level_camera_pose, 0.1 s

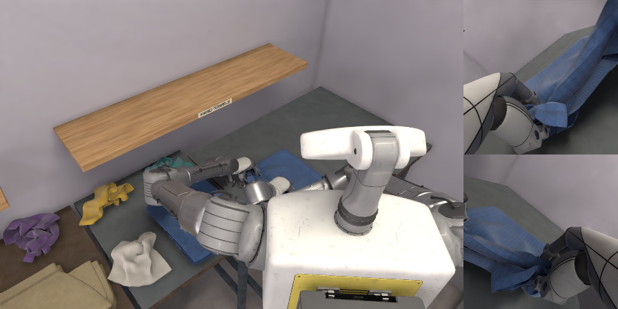R 188 1049 914, 22 95 22, 68 -31 67, 0, tips 18 48 131, 26 65 135, 7 65 136, -11 61 132. L 83 1120 1079, 28 94 20, -76 34 -56, 4, tips 18 -45 131, 24 -66 135, 6 -65 135, -12 -62 132. Base. Camera 1139, 0 67 74, 100 0 0
R547762478522595522568469567000t500500500i500500500m500500500r500500500 L521780520528594520424534444004t500500500i500500500m500500500r500500500 B500500500

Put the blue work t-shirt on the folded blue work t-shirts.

Rt503526486i496479491m499488495r500498499 L521780520528594520424534444000t502474488i498521492m500511496r500503499
